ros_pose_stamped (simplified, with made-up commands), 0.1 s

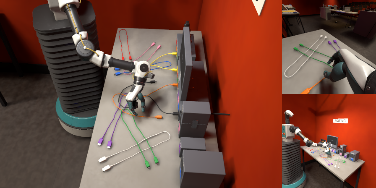R 248 -760 56, 17 -54 -83, -96 -29 -1, 15, tips 15 26 124, 15 68 125, 6 44 74, -10 40 66, -22 39 59. Base. Camera 23 -1564 1089, 19 65 -73, 96 -28 0
pose: {position: {x: 0.2483, y: -0.7601, z: 0.0564}, orientation: {x: 0.768, y: -0.568, z: 0.240, w: 0.173}}
gripper: {position: 0.0146}
thumb: {thumb_x: 0.0146, thumb_y: 0.0261, thumb_z: 0.1242}
index: {index_x: 0.0149, index_y: 0.0676, index_z: 0.1254}
middle: {middle_x: 0.0061, middle_y: 0.0436, middle_z: 0.0740}
ring: {ring_x: -0.0098, ring_y: 0.0401, ring_z: 0.0661}
little: {little_x: -0.0215, little_y: 0.0390, little_z: 0.0593}
base: {forward: 0.0000, left: 0.0000, turn_left: 0.000}

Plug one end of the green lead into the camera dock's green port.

pose: {position: {x: 0.2479, y: -0.7600, z: 0.0570}, orientation: {x: 0.768, y: -0.568, z: 0.240, w: 0.173}}
gripper: {position: 0.0141}
thumb: {thumb_x: 0.0148, thumb_y: 0.0261, thumb_z: 0.1243}
index: {index_x: 0.0147, index_y: 0.0672, index_z: 0.1253}
middle: {middle_x: 0.0057, middle_y: 0.0431, middle_z: 0.0736}
ring: {ring_x: -0.0099, ring_y: 0.0401, ring_z: 0.0657}
little: {little_x: -0.0213, little_y: 0.0389, little_z: 0.0593}
base: {forward: -0.0042, left: -0.0330, turn_left: 0.002}
